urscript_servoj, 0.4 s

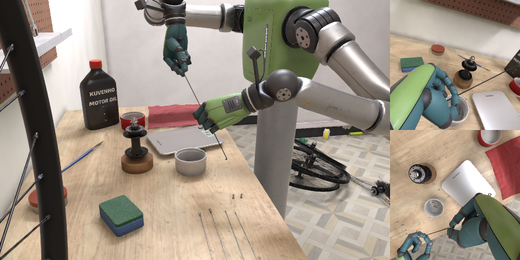R joints 94 9 -78 95 -83 85 -16, 440 159 261, -14 80 -59, 17 -57 -81, 0, tips 15 37 124, 16 53 125, 7 44 72, -10 41 64, -21 40 58. L joints -21 55 25 128 83 -52 41, 426 285 159, 11 -76 -64, -99 -14 -1, 0, tips 18 -39 106, 19 -51 108, 7 -44 68, -10 -42 60, -22 -40 54. Camera 742 1043 469, -33 -86 -38, -93 36 0
servoj([1.6401, 0.1578, -1.3639, 1.6565, -1.4546, 1.4848, -0.2727]) # right
rq_move(255) # right
set_thumb([0.015, 0.037, 0.124]) # right
set_index([0.016, 0.053, 0.125]) # right
set_middle([0.007, 0.044, 0.072]) # right
set_ring([-0.010, 0.041, 0.064]) # right
set_little([-0.021, 0.040, 0.058]) # right
servoj([-0.3690, 0.9564, 0.4347, 2.2371, 1.4461, -0.9138, 0.7156]) # left
rq_move(255) # left
set_thumb([0.018, -0.039, 0.106]) # left
set_index([0.019, -0.051, 0.108]) # left
set_middle([0.007, -0.044, 0.068]) # left
set_ring([-0.010, -0.042, 0.060]) # left
set_little([-0.022, -0.040, 0.054]) # left

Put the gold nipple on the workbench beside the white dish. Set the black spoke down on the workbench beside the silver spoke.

servoj([1.6479, 0.1904, -1.3545, 1.6876, -1.4648, 1.4828, -0.3022]) # right
rq_move(254) # right
set_thumb([0.015, 0.038, 0.123]) # right
set_index([0.017, 0.051, 0.125]) # right
set_middle([0.007, 0.043, 0.072]) # right
servoj([-0.3688, 0.9568, 0.4344, 2.2376, 1.4452, -0.9140, 0.7167]) # left
set_thumb([0.019, -0.041, 0.105]) # left
set_index([0.020, -0.049, 0.107]) # left
set_little([-0.021, -0.040, 0.054]) # left
